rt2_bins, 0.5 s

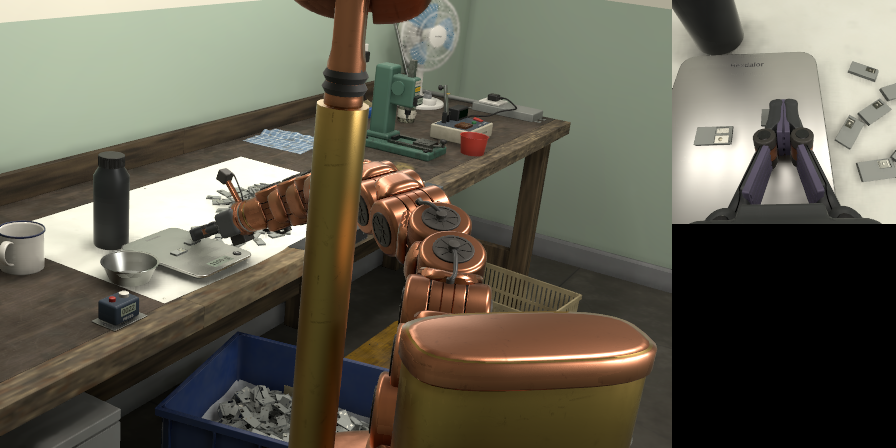R 885 215 790, 62 61 -49, 71 -71 0, 0. Camera -912 412 1488, 91 -25 -34, -23 -97 9

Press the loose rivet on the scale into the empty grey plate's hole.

0 110 122 173 117 140 120 149
